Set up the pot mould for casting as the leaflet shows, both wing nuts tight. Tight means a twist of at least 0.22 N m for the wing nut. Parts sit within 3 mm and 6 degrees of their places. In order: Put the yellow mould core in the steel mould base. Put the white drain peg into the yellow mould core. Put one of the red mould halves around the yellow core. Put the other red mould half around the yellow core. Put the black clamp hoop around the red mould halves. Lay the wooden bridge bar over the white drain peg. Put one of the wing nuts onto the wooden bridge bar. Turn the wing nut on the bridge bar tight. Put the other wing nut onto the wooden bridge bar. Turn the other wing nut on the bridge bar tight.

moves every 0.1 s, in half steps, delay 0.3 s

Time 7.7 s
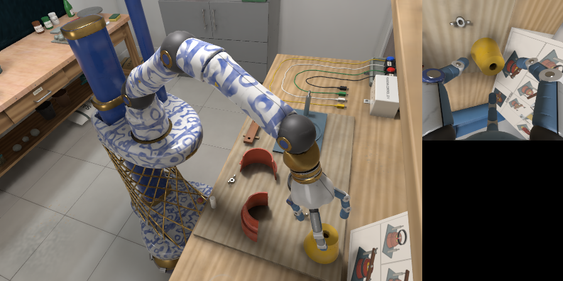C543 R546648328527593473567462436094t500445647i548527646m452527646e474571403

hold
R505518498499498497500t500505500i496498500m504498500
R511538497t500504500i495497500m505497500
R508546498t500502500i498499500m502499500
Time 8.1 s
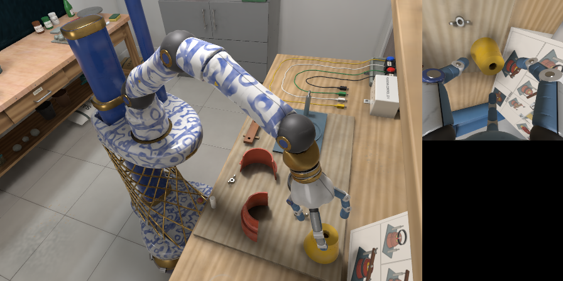C543 R546648328527592473566461436094t500445647i548527646m452527646e474570403

R505544498t500501500i498499501m502499501
R502540501t500506500i492496500m508496500
R500538500t500502500i498499500m502499500
R500522500t500506500i495497500m505497500
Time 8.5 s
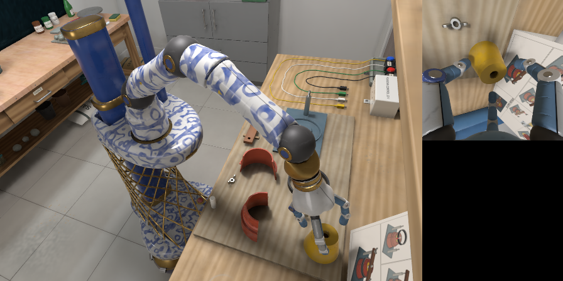C543 R547656328528592473567461437086t500448647i544525646m456525646e475573401

Rt500509500i496497500m504497500
Rt500506500
Rt500505500i496498500m504498500
Rt500501500i499500500m501500500
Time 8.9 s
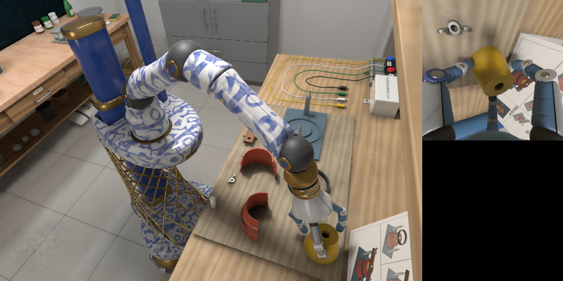C543 R548662328529592473567461437076t500454647i540523647m460523647e477576400

Rt500506499i493496499m507496499
Rt500511498i487493497m513492497
Rt500515496i483490495m518490495
hold
Rt500511497m516491495
Rt500509498i486493496m514492496
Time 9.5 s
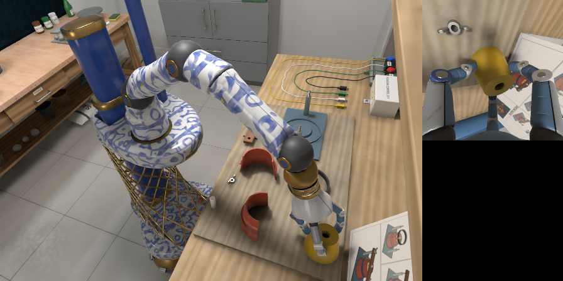C543 R548662328529592473567460437063t500461647i535520647m465520647e477576400

hold
R500498500t500510498i485492496m515492496
R500480500t500511497i484492495m516491495
R499456502i483492495m517491495
R500428512500498500500
R504406525500494500500t500508498m518493495
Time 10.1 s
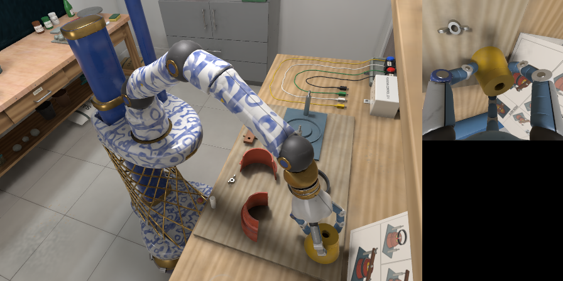C543 R548662328528592473567461437062t500462646i534520646m465520646e477576400

R506408554500490500500i482493495m518494495
R508422583500484500500
R510440604500482500500
R512452613500480500500
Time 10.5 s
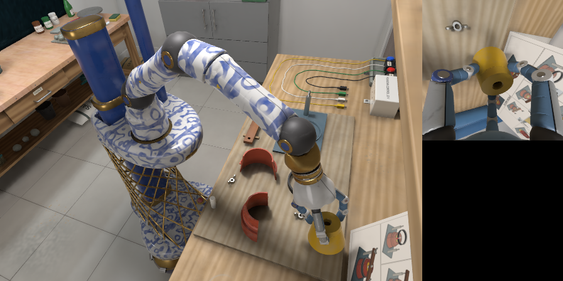C543 R548648331529592473568461438059t500465646i534519646m465518646e474570403

R513462615502478501500
R514468618502478501500
R513474620502478501500i482494495m519495495
R513478620501478503500
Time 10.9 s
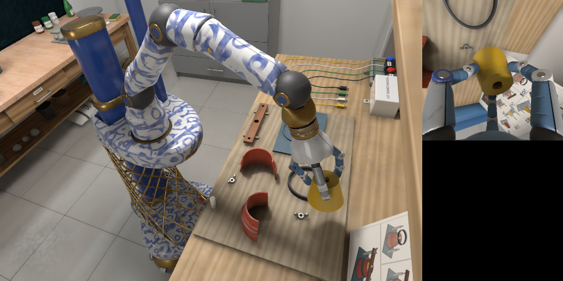C543 R550634351533592476575460447059t500465646i534519646m466519646e468558415

R514480618499478502500
R516482619500478500500i481495495
R513486620502478501500
R513490620502478501500
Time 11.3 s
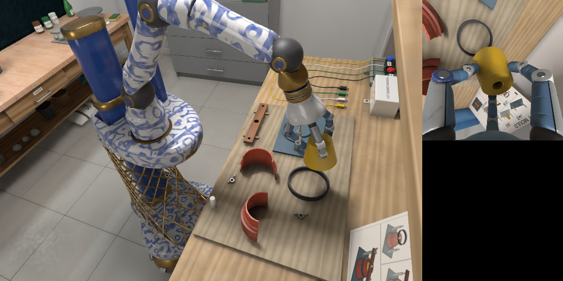C543 R553628376535592482583460460059t500465646i534519646m466519646e462550426

R514498622502478501500t500507498
R515508621500478500500i481495495m519495495
R514530614500478500500
R511552598500480500500
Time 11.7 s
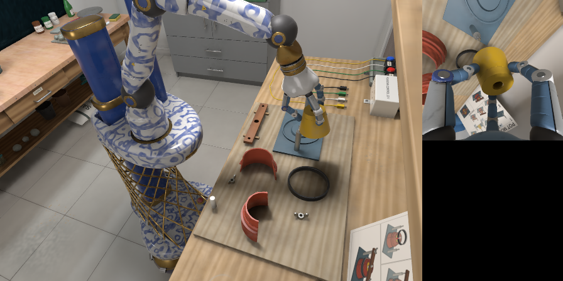C543 R557625402538592488588461474059t500465646i534519646m466519646e458547434

R508580567502486501500
R503596536t500506499i481495495
R501586514m519495495
R500562504
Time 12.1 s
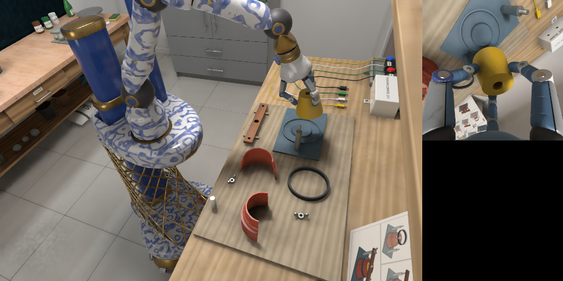C543 R560632426539592493591461488059t500465646i534520646m466519646e459546439

R498532499
Rm519496495
hold
Ri481496495
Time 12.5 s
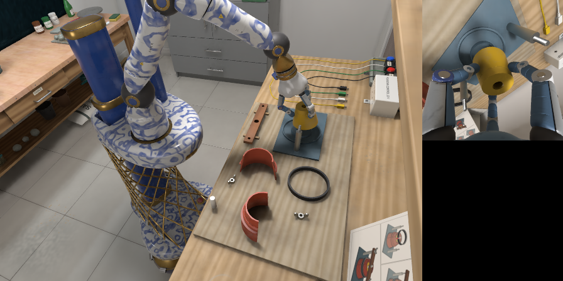C543 R560649431539592495592461490059t500465646i534520646m466519646e466550440

Rt500505499
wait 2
R503510499502498513500i480496495
R504522500503498523500m520496495
R504528500504500521500
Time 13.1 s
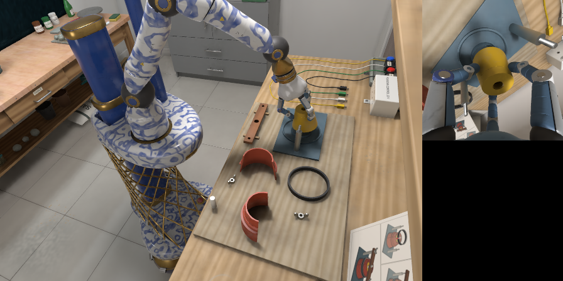C543 R560651431539592495592461490059t500465646i534520646m466520646e466550439

R502524501502500513500t500504499e527518501
R498522499502500505500e519512504
R500520500
R500512500
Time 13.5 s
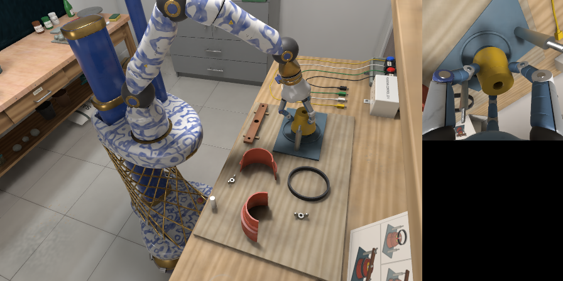C543 R561655431528596497596472490059t500466646i534520646m466520646e472554438

hold
hold
R500500500t500503499i486495496m514496496
Rt500501500i495499499m505499499
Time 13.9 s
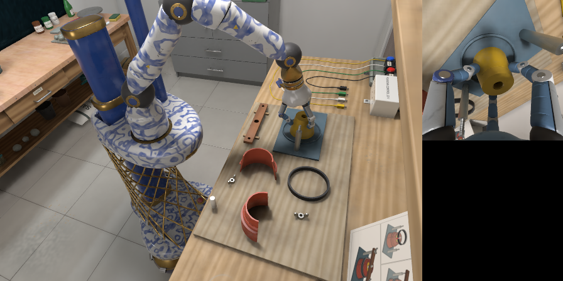C543 R560659431525597498596475490059t500466646i534520646m466520646e475556438

R500500500500498500500t500499500i500501500m499500500
Rt500499500i501501500m499501500
Rt500498500i501501500m499501500
Rt500497500i502501500m499502500
Rt500492500i505503500m496503500
Rt500487500i509505500m491505500
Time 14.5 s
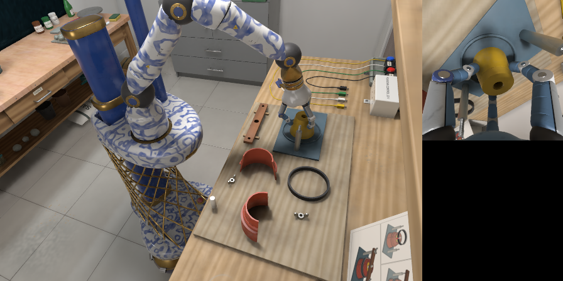C543 R560659431525597498596474491063t500464646i536521646m464521646e475556438

Ri507504500m492504500
Ri504502500m496502500
Ri501500500
R498486499
R498464499t500501500i499499500m501499500
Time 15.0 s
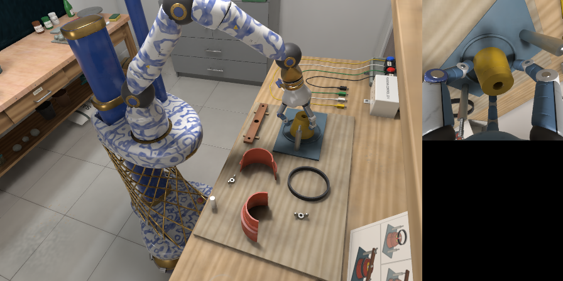C543 R561659431525597498596474491079t500454646i542525647m458524646e475556438

R497432498
R492408493497500501500t500507500i491495499m509494499
R471408474495498502500t500503500i497498500m503498500
R442430451494496503500t500505500i495497500m505497500
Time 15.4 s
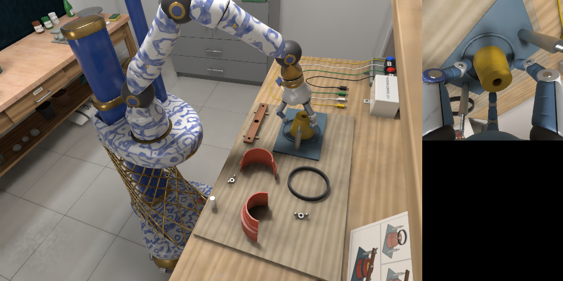C543 R560655431526597498596474491084t500450646i544525646m456526646e473555438

R422458431493496505500t500509501i496498501m504498501
R411486422491496504500t500511500i495497500m505497500
R407506420491496504500t500512500i492495500m508495500
R407514420493496505500t500505500i490494500m510494500
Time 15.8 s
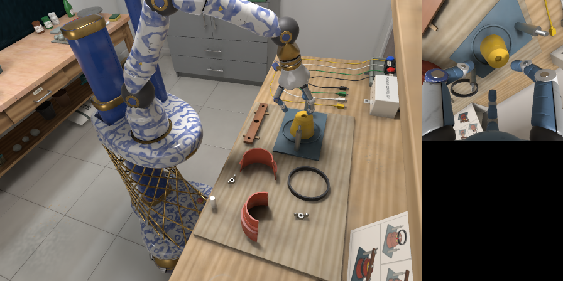C543 R556639428525597496596474492074t500455646i539522646m461522646e462548439

R407518420493496505500t500505500i491495500m509495500
R407520420491494504500t500504500i496498500m504498500
R409522421491494504500t500502499i498499499m502499499
R409524421491496504500t500508498i490494497m509495497
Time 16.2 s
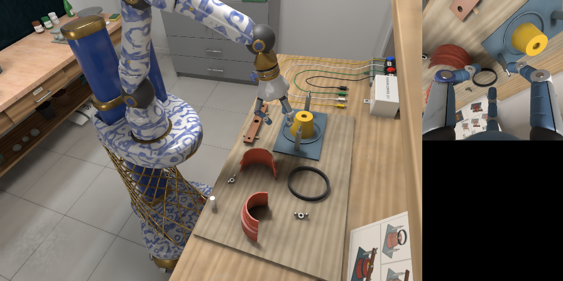C543 R537637411523597491597476497056t500467646i532519647m467519646e449543437

R411524422493496505500t500501500i498499500m502499500
R411524422492496507500t500505499i494496498m506497498
R411528422490496506500t500497502i503502502m497502502
R411530425491496504500t500497501i503502501
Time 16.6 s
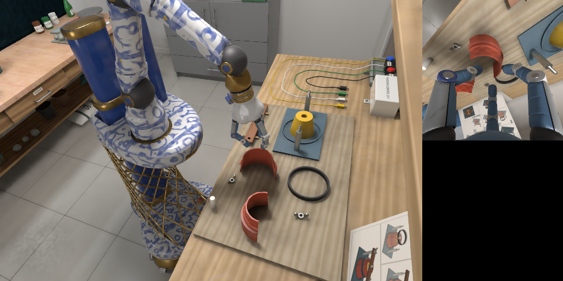C543 R515642392522596485598478503040t500472646i524514646m475514645e440541437

R415530427493496505500t500497501
R418532429493498505500
R439532445494498503500
R460534466495498502500
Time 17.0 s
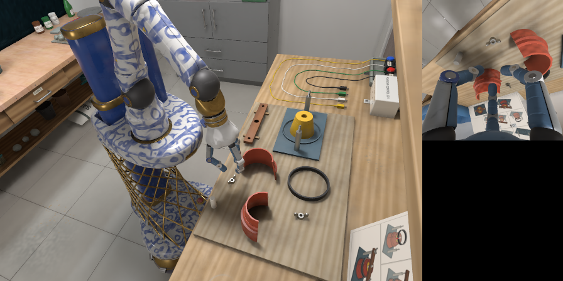C543 R496648375519596480598482507037t500473647i523513646m477513646e436540435

R481524485
R494510494
R500500500499500502500
hold
